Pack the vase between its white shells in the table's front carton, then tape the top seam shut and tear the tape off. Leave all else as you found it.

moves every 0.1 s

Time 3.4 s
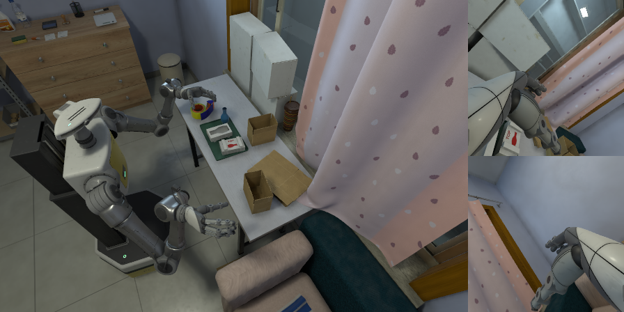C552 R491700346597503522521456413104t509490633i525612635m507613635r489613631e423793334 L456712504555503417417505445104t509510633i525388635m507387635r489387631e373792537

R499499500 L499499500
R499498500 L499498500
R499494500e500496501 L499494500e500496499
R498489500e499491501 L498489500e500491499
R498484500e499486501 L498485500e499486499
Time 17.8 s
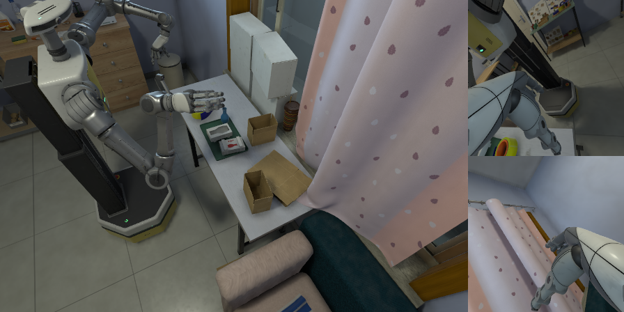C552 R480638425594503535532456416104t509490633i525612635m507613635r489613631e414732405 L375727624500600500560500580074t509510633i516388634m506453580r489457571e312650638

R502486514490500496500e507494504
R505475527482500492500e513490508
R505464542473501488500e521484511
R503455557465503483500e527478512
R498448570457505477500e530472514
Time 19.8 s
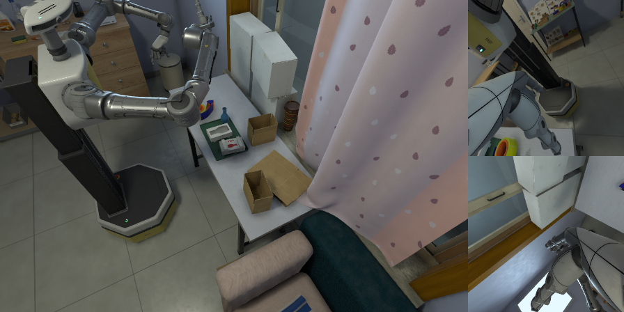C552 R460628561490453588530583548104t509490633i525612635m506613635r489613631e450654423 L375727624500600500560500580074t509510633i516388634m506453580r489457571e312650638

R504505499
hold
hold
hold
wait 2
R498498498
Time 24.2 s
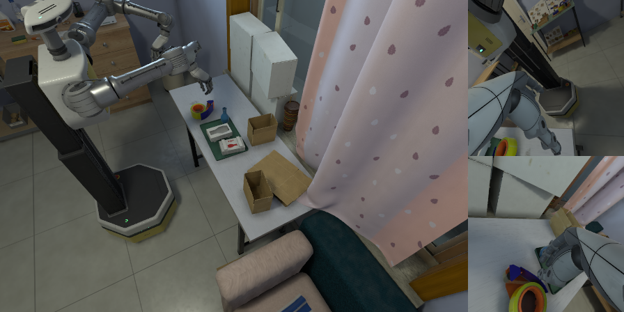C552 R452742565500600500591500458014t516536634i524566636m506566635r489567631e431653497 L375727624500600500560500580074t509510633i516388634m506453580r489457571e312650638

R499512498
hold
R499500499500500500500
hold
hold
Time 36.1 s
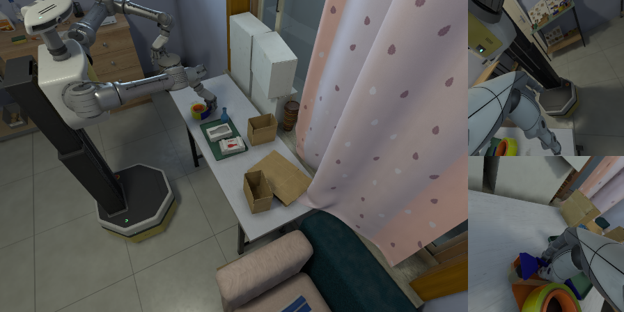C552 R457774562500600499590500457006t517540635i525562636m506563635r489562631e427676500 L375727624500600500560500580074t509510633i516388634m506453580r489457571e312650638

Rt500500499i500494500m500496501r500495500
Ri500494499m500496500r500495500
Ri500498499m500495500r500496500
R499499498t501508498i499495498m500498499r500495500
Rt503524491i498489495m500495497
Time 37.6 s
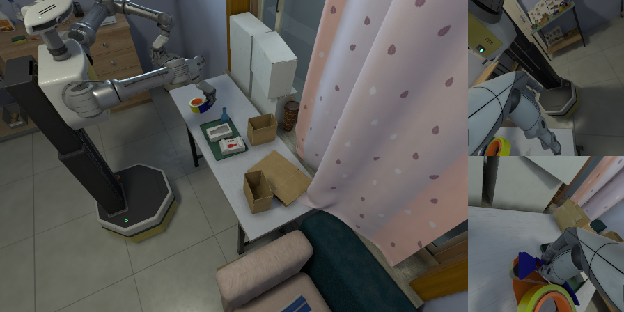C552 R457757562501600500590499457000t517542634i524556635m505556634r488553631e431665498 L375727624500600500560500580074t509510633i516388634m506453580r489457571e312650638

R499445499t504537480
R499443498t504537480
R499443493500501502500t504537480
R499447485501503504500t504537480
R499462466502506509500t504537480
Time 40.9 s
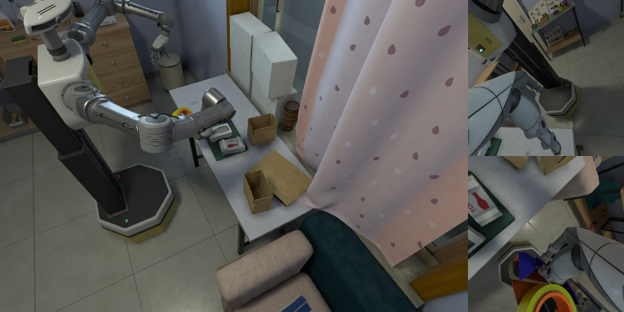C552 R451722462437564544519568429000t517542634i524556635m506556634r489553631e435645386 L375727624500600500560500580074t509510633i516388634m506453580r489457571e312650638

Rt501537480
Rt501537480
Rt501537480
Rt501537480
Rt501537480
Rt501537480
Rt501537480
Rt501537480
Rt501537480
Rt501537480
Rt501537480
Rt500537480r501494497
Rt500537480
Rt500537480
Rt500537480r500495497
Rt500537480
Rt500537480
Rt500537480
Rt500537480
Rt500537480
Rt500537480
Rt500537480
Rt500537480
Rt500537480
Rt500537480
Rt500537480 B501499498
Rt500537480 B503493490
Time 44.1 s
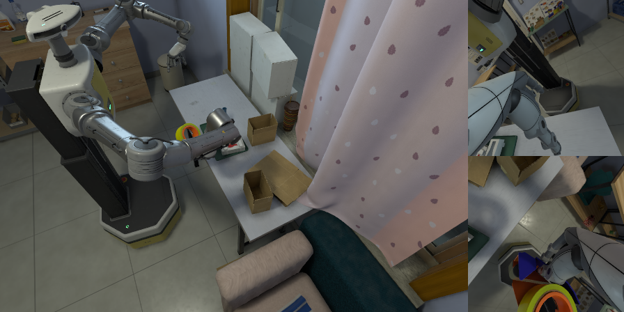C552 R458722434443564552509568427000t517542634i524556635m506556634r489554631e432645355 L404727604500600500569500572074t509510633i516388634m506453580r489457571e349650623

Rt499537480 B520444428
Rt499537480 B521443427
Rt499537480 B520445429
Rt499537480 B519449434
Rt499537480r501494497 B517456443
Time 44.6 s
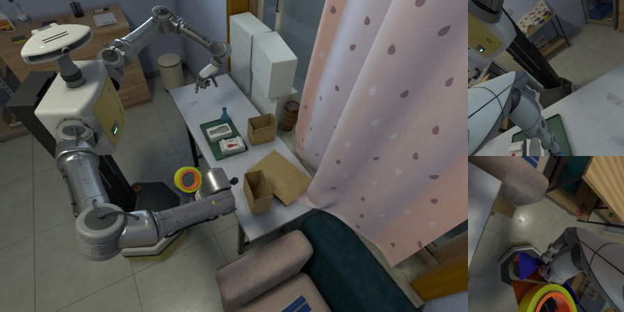C552 R462722367460563566488568428000t517542634i524556635m506556634r488554631e416645304 L459727546499600500587500549074t509510633i516388634m506453580r489457571e406650585

Rt499537480 B514465454
Rt499537480 B509476468
Rt499537480r500495497 B505487483
Rt499537480m500496498
R499497504t499537480
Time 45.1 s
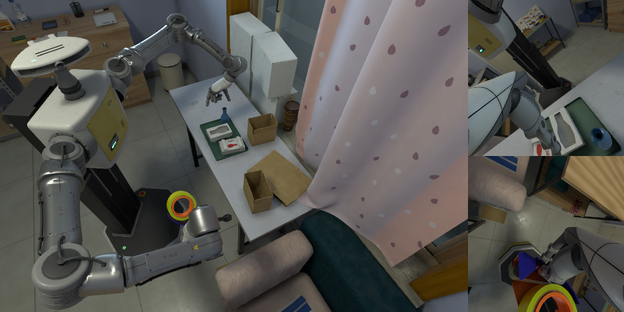C552 R458722344467563570481568429000t517542634i524556635m506556634r489554631e407645286 L473727522500600501592500540074t509510633i516388634m506453580r489457571e425650566

Rt499537480r500496498
Rt499537480
Rt499537480
Rt499537480
Rt499537480
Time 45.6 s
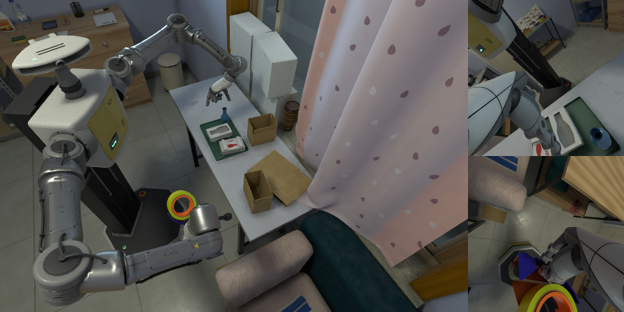C552 R458722344467563570481568429000t517543634i524556635m506556634r489554631e407645286 L473727522500600500592500540074t509510633i516388634m506453580r489457571e425650566

Rt498537480
Rt498537480
Rt498537480
Rt498537480
Rt498537480
Rt498537480
Rt498537480
Rt498537480
Rt498537480
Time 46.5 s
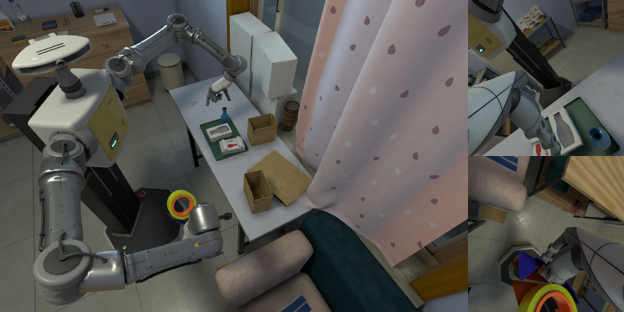C552 R458722344467564570481568429000t517543634i524556635m506556634r489554631e407645286 L473727523500600500592500540074t509510633i516388634m506453580r489457571e425650566

Rt498537480
Rt498537480 L499499498t501496501i500507502
Rt498537480 L500500490t501493501i500511502
Rt498537480 L501502481t502490501i500512501
Rt498537480 L503508469t502490500i500511500
Rt498537480 L504515463t502491500i500502500
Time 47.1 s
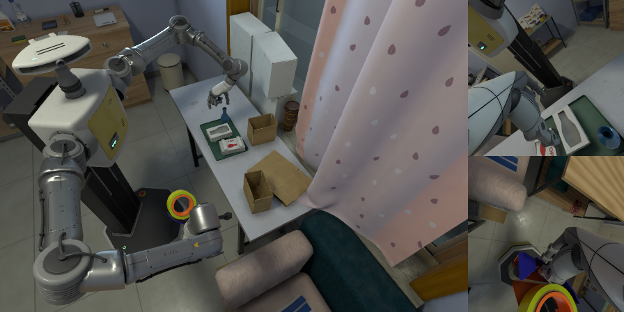C552 R458722344467564570481568429000t517543634i524556635m506556634r489554631e407645286 L474728517500600500592500540058t510501634i516401636m506453580r489457571e429652564

Rt498537480 L503527473t501498500i500503500
Rt498537480 L501535486t501497500e513517489
Rt498537480 L499533496t500496500i500504500
Rt498537480 L498522500t501481499i501516499m500500497r500499497
Rt498537480 L498511501t500500499i500500499m501500500r500499500
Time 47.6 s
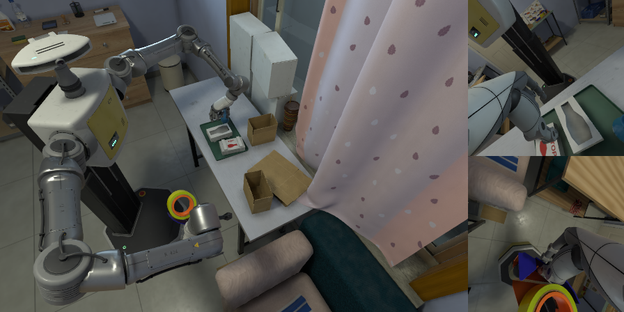C552 R458722344467564570481568429000t517543634i524556635m506556634r489554631e407645286 L475744507499600500592501540040t512488634i517411636m506453579r489457570e435660559

Rt498537480 Lt499505500m500500501r500500501
Rt498537480 Li499491500
Rt498537480
Rt498537480 L499501501
Rt498537480 L497510503
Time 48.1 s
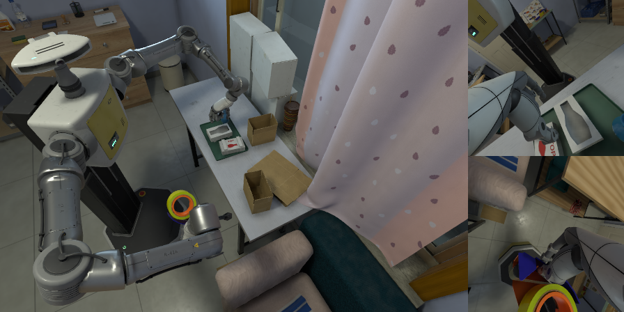C552 R458722344467564570481568429000t517543634i524556635m506556634r489554631e407645286 L475745507500600500592500540048t511493634i516405635m506453580r489456571e435661559

Rt498537480 L496520506
Rt498537480 L495532509
Rt498537480 L494538511
Rt497537480 L494535509500499499500
Rt497537480 L495527506e502513497
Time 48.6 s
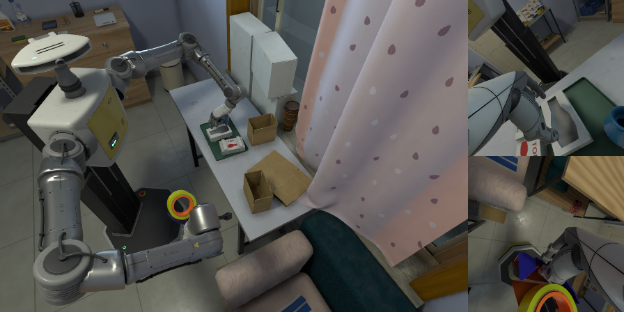C552 R458722344467564570481568429000t517543634i524556635m506556634r489554631e407645286 L473760510499600500591501540048t511493634i516405635m506453580r489456571e434670559

Rt497537480 L497521503
Rt497537480 L499517501
Rt497537480 L499516500
Rt497537480 L499514500t499503500i500497500
Rt497537480 L499508500t499506499i500493500
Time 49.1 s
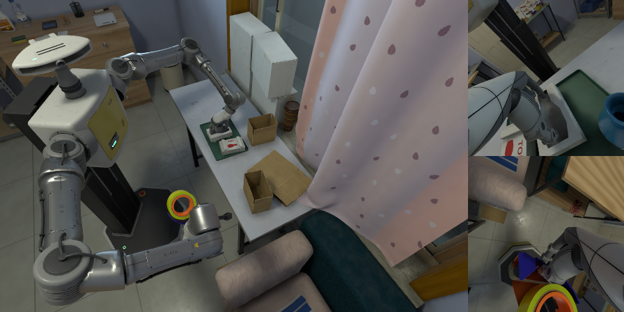C552 R458722344467564570481568429000t517543634i524556635m506556634r489554631e407645286 L473771512500600500591500541048t511493634i516405635m506453580r489456571e435675557

Rt497537480 L499502500t498509499i500491500
Rt497537480 Lt498509500i500491500
Rt497537480 Lt498509500i500492500
Rt497537480 Lt498511499i500490499
Rt497537480 Lt498512498i500489498
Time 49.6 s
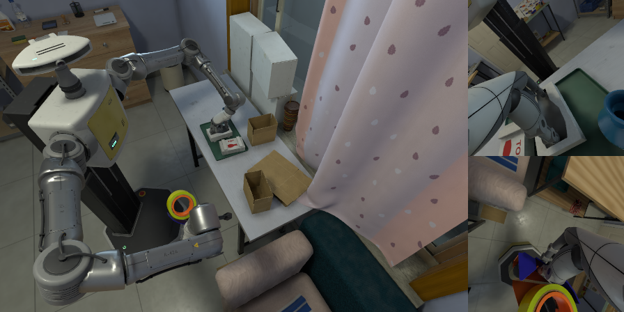C552 R458722344467564570481568429000t517543634i524556635m506556634r489554631e407645286 L473772511500600500591500541055t511498636i516399637m506453580r489456571e435675557

Rt497537480 Lt498513497i500488497
Rt497537480 Lt498508498i500492498m500500499r500500499
Rt497537480 Lt499507498i500492498
Rt497537480 Lm500500498
Rt497537480m500496499 Lt499507498i500493498r500500499
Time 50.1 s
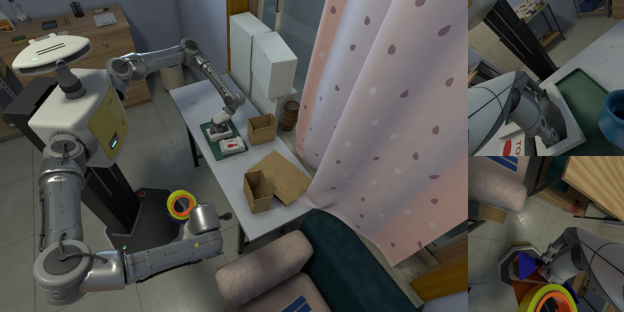C552 R458722344467564570481568429000t517543634i524556635m506556634r489554631e407645286 L473772511500600500591500541056t510498636i516400637m506453579r489456570e436675557

Rt497537480 L499497501
Rt497537480i495478489 L499489501t499506499i500494499
Rt497537480m500496498 L499479500
Rt497537480 L498465500e498480505
Rt497537480i494479490 L498454501e497473506
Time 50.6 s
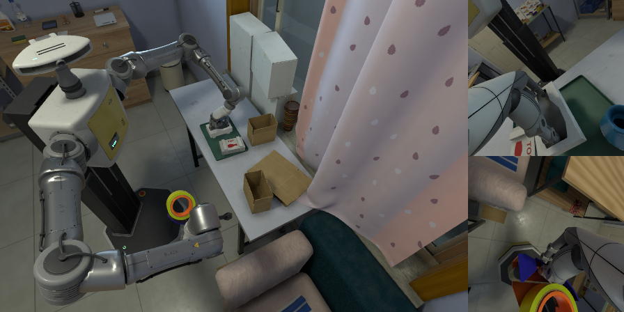C552 R458722344467564570481568429000t517542634i526556635m507557635r489555631e407645286 L473761512501600500591499541056t510498636i516400637m507453578r489456570e434670559

Rt497537480 L499446500e496470506
Rt497537480i494479489 L500443498
Rt497537480 L503443493500497501500
Rt497537480 L507448484500493501500
Rt497537480 L515460467500487501500
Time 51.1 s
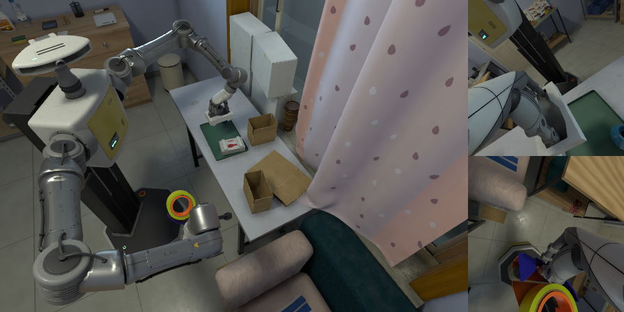C552 R458722344467564570481568429000t517543634i525556635m507557635r489555631e407645286 L475732507501600501588499548056t510498636i516400637m507453578r489456570e431655562

Rt497537480 L522473452499482501500e523493479
Rt497537480 L526487443499479500500
Rt497537480 L527496440500477500500
Rt497537480 L527499439499476500500
Rt497537480 L527499439499476499500e526505469
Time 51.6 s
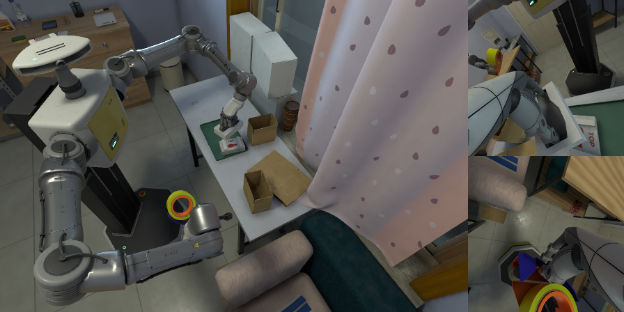C552 R458722344467564570481568429000t517543634i525556635m507557635r489555631e407645286 L488728479499600501565500576056t510498636i516400637m506453578r489456570e444655550

Rt497537480 L527499440499476499500e524502468
Rt497537480 L527499440499476499500e522502467
Rt497537480 L527500439499477498500e522502464
Rt497537480 L527500439499477498500e521502462
Rt497537480 L528499439499476498500e520500459
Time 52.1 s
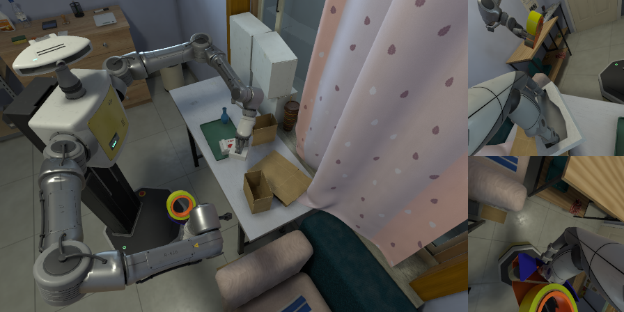C552 R458722344467564570481568429000t517543634i525556635m507557635r489555631e407645286 L505728443499600501523499597056t510498636i516400637m506453578r489456570e456655531

Rt497537480 L527500440499476498500e519496455
Rt497537480 L527499440499476498500e518496451
Rt497537480 L526499440499477498500e515494448
Rt497537480 L524500446499479498500e512494448
Rt497537480 L520499454499482498500e508494453
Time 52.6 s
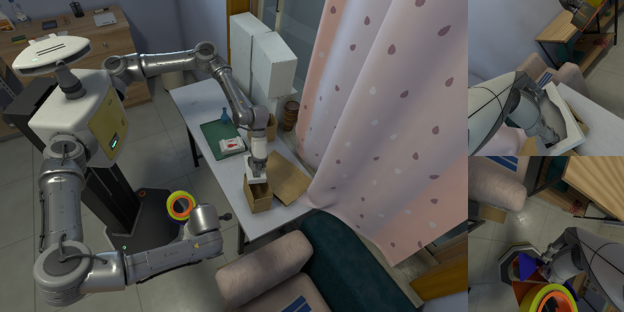C552 R458722344467564570481568429000t517543634i525556635m507557635r489555631e407645286 L520728412498600501482498598056t510498636i516400637m506453578r489456570e465652505

Rt497537480 L515499466499486498500
Rt497537480 L510499479499491498500
Rt497537480 L504499491499495498500
Rt497537480 L500499498
Rt497537480
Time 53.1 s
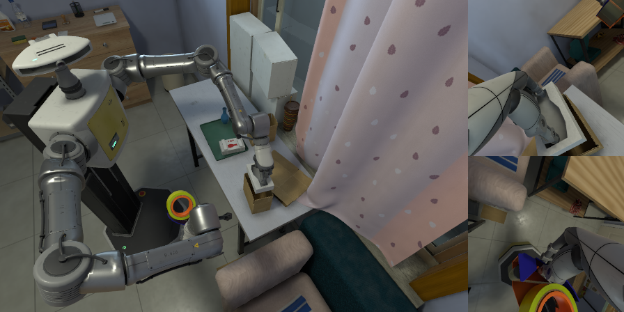C552 R458722344467564570481568429000t517543634i525556635m507557635r489555631e407645286 L524728404499600500471500596056t510498636i516400637m506453578r489456570e466650495

Rt497537480
Rt497537480 L499500501
Rt497536480 L499504501503500500500
Rt497536480 L499508501507500501500
Rt497536480 L499511500510500502500
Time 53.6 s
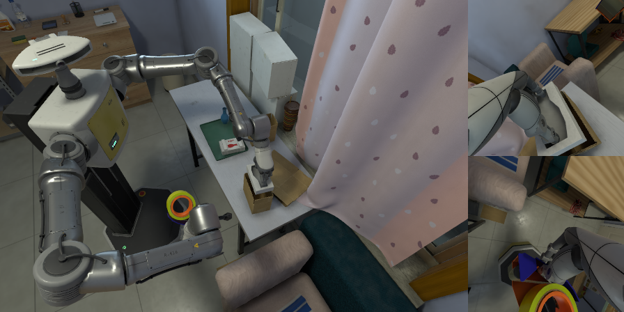C552 R458722344467564570481568429000t517543634i525556635m507557635r489555631e407645286 L524730404499600505471495596056t510498636i516400637m506453578r489456570e466650492

Rt497536480r500494497 L499513500511500502500
Rt497536480 L499515500508500501500
Rt497536480 L499514500504500501500
Rt497536480 L499512499500500500500
Rt497536480 L500509498498500499500
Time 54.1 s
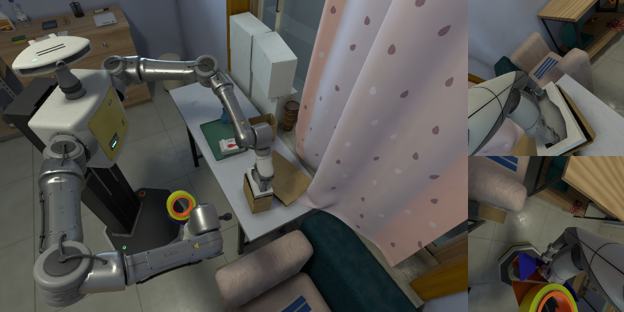C552 R458722344467564570481568429000t517543633i525556635m507557635r489555631e407645286 L524738403496599516471484594056t510498636i516400637m506453578r489456570e467654484

Rt497536480 L499509498496500498500
Rt497536480 L499508499494500497500e501509504
Rt497536480 L498508502492500497500e501509511
Rt497536480 L497510505492500498500e500511513
Rt497536480 L497514507493500498500
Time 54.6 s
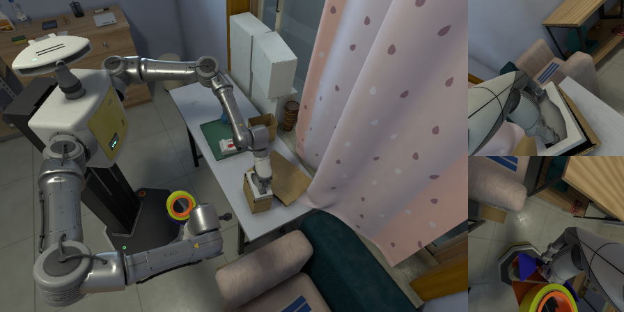C552 R458722344467563570481568429000t517543633i525556635m507557635r489555631e407645286 L524743403500600506471495596056t510498636i516400637m506453578r489456570e467658488

Rt497536480 L498518505495500498500
Rt497536480 L498526504497500499500
Rt497536480 L498531502
Rt497536480 L498533501
Rt497536480 L498533501e497527488
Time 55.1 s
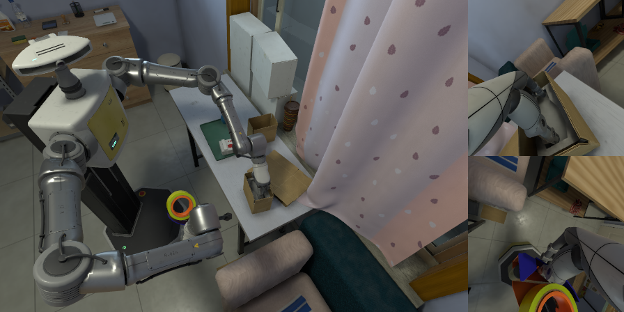C552 R458722344467564570481568429000t517543633i525556635m507557635r489555631e407645286 L524760404501600501471500596056t510498636i516400637m506453578r489456570e466670489

Rt497536480 L498530501
Rt497536480 L498526501
Rt497536480 L498520502
Rt497536480 L498513501
Rt497536480 L499505501
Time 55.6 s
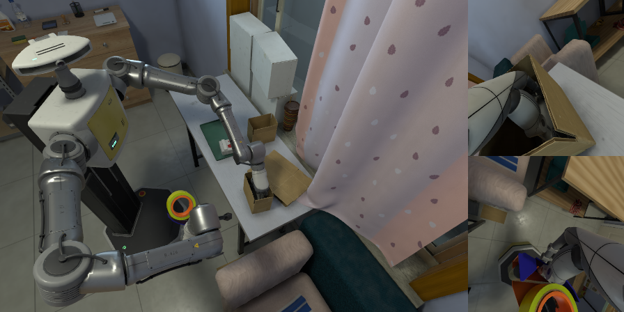C552 R458722344467564570481568429000t517543633i525556635m507557635r489555631e407645286 L524772404501600501471500596056t510498636i516400637m506453578r489456570e465680486

Rt497536480
Rt497536480
Rt497536480
Rt497536480
Rt497536480
Rt497536480
Rt497536480
Rt497536480m499495497 L498498502
Rt497536480
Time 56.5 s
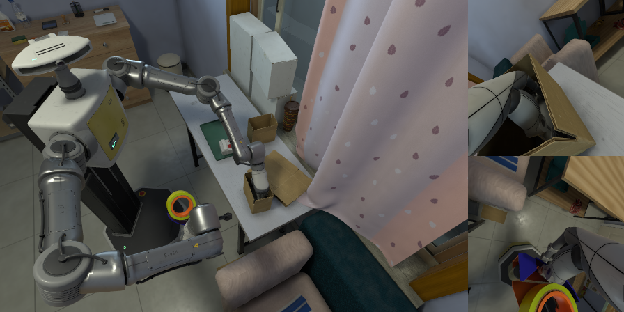C552 R458722344467563570481568429000t517543633i525556635m506557635r489555631e407645286 L524772404501600501471500596056t510498636i516400637m506453578r489456570e465680486

Rt497536480
Rt497536481m500495498
Rt497536481 Lt499497500i500503500r500500499
Rt497536481 Lt500487500i501514501m500500497r500499497
Rt497536480 Lt500475499i501525500r500500497
Rt496536480 Lt500478498i501522499m500500497r500500497
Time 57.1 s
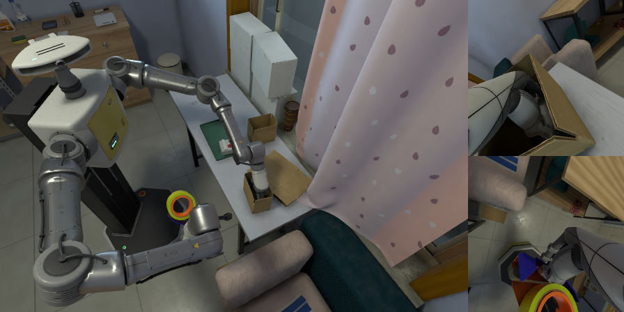C552 R458722344467563570481568429000t517543633i525556635m506557635r489555631e407645286 L524772404501600501471500596042t512490636i517409638m507453576r489456568e465680486

Rt496536480 Lt499484497i501515497m500500497r500500497
Rt496536480 Lt499510499i499489498m500500502r500500505
Rt496536481
Rt496536481 Lm500500506
Rt496536481
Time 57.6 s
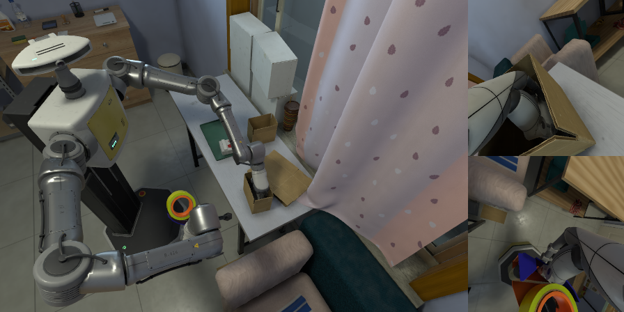C552 R458722344467563570481568429000t517543633i525556635m506557635r489555631e407645286 L524772404501600501471500596037t513486634i516413635m507453578r489456571e465680486

Rt496536480
Rt496536480
Rt496536481 L498495501t501495500i500503500
Rt496536481 L498487501t501494500i500505500
Rt496536481 L498476501i500505500
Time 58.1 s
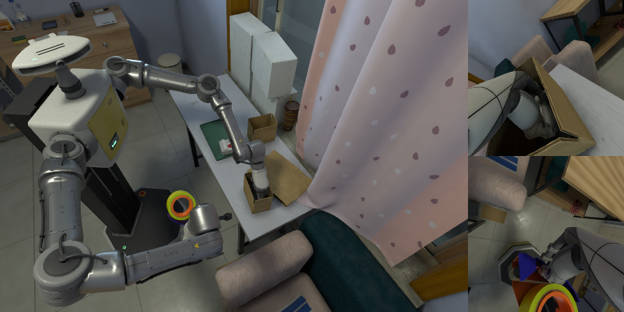C552 R458722344467563570481568429000t517543633i525556635m506557635r489555631e407645286 L524768404501600501471500596031t513482634i516416635m507453580r489456571e465678487

Rt496536481 L499462502i500505500
Rt496536481 L498452501t500498500e504467508
Rt496536481 L498445501t500501500i500501500e503465509
Rt496536481 L498443504t500493499i500509499m500500499r500500499e502466510
Rt496536481 L497444511499499502500t500499500i499500500m500500501r500501500e499466516
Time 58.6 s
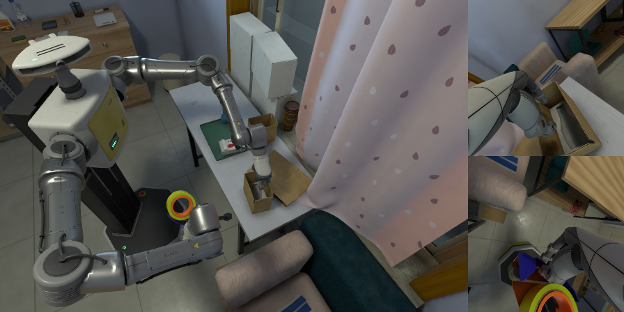C552 R458722344467563570481568429000t517543633i525556635m506557635r489555631e407645286 L524742405502600500471500596023t514478634i516423635m507453580r489456571e467660493

Rt496536481 L495450523497496504500i500498500m500500501e497472528
Rt496536481 L492464541495493506500r500500501e493481544
Rt496536481 L490479557493490507500i500499500e487490558
Rt496536481 L488492566492489509500e483498561
Rt496536481 L488498568491489509500
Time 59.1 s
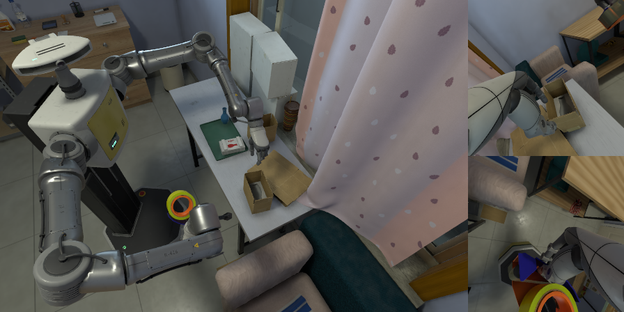C552 R458722344467563570481568429000t517543633i525556635m506557635r489555631e407645286 L519728430492599488456507589027t514479634i516419635m507453581r489457572e461648519

Rt496536481 L487501568491488510500
Rt496536481 L487501568492488510500e471511556
Rt496536481 L488501569492488509500e470513551
Rt496536481 L488501569491488509500e467515548
Rt496536481 L487501569491489510500e464515544
